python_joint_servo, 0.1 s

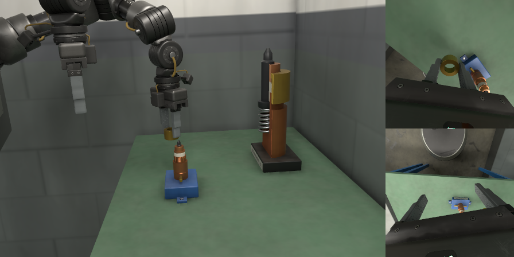R joints 152 -3 -113 128 -30 34 -133, 297 0 1101, 0 0 -100, 0 100 0, 110. L joints 113 17 -118 101 -66 18 12, 527 144 965, 0 0 -100, 34 -94 0, 39. Torso joints 709. Base. Camera 293 -768 1246, 30 91 -28, 95 -32 -5
right.servo_j([2.659, -0.053, -1.974, 2.226, -0.517, 0.600, -2.325])
right.gripper.move(0.110)
left.servo_j([1.979, 0.294, -2.053, 1.763, -1.147, 0.311, 0.212])
left.gripper.move(0.039)
torso.move(0.709)
base.move(0.000, 0.000, 0.000)

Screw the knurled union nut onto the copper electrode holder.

right.servo_j([2.659, -0.053, -1.975, 2.226, -0.517, 0.599, -2.326])
left.servo_j([2.009, 0.205, -1.993, 1.714, -1.185, 0.383, 0.289])
left.gripper.move(0.030)
